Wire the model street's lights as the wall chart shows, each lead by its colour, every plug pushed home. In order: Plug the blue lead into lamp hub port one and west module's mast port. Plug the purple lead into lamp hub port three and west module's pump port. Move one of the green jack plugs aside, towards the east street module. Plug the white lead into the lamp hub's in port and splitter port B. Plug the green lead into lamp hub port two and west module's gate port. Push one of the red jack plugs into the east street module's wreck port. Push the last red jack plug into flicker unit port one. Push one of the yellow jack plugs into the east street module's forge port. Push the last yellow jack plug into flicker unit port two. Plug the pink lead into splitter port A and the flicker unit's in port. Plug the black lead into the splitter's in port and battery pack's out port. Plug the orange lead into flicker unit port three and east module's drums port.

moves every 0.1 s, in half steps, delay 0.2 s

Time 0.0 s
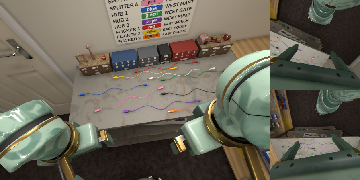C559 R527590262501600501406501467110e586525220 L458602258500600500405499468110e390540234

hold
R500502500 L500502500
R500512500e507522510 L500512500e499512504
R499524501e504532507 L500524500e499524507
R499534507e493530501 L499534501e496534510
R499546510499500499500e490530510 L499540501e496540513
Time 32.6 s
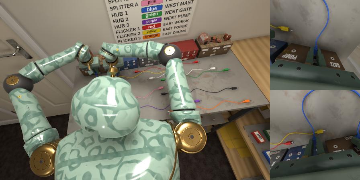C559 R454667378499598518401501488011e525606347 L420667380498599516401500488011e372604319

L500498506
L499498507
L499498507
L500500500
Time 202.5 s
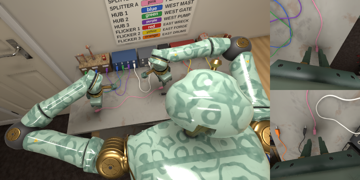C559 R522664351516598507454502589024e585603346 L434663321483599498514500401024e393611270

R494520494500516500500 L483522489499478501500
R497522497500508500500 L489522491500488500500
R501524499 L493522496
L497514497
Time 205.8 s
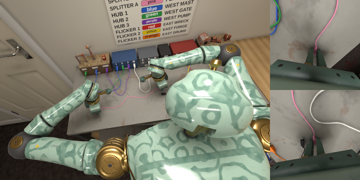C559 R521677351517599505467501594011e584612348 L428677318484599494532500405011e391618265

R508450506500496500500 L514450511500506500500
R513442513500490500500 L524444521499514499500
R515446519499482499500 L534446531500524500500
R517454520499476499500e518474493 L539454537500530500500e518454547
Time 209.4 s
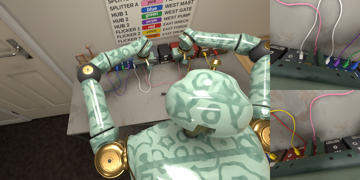C559 R551668390499598517401501487011e613605343 L497667383498598517401500488011e443604326

hold
hold
R499496499
R497496497 L499498499
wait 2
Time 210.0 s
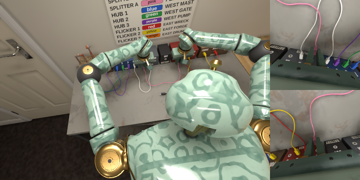C559 R550668390499598517401501487011e613605343 L497667383498598517401500487011e443604326

hold
R501498501 L501500501
R504498504 L504498504499500501500
R506500509 L504498507
R501500510 L501498510
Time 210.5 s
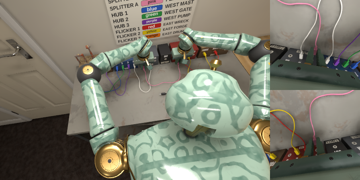C559 R551667391499598517401501487011e613605343 L497667383498599517401500487011e444604327

R499498510 L500500508
R499498510 L497500508
R500498508 L499498510
R499498507
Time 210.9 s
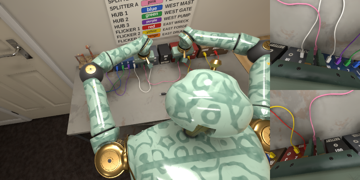C559 R551668393499599517401501487011e612606343 L497667385497599516401499487011e445605327

R499498504 L500498503
R500498503 L500498503
R500498503 L500498506
R499498504 L500500506
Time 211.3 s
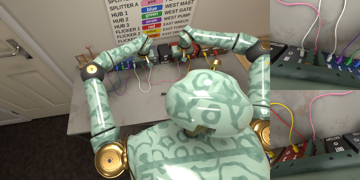C559 R551668395499598517401501487011e611606343 L497667387497599516401499487011e446605328

R499498504 L499500504
R500498506 L499498504
R500498506 L499498504
R499498507 L500498506
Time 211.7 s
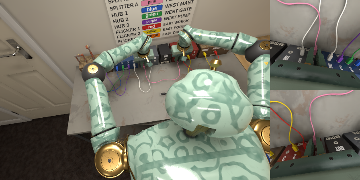C559 R550668396499599517401501487011e610606344 L497667388497599516401499488011e447605328

R499496507 L499498507
R500498508 L499498507
L499498507
R500498506
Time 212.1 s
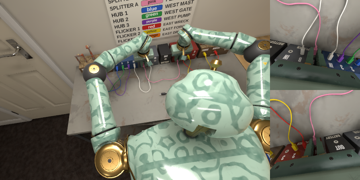C559 R550668397499599517401501487011e609606344 L497667390497599516401499488011e448606328

R500498506501500499500
hold
R500498503
L499498504
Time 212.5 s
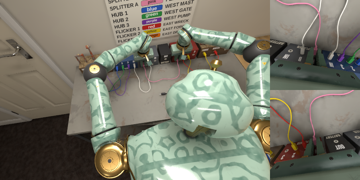C559 R550667397500599516401502487011e609606344 L497667390497599516401499488011e448606329

R500498506 L500498506
R500498508 L499498507
L499498507
R500498508 L499498510
R499498510
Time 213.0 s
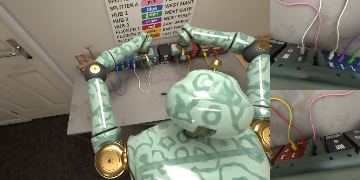C559 R550667397500599516401502487011e608606344 L497667390497599516401499487011e449606329

hold
R499498510 L499498510
R500498508
R500498508 L499498510
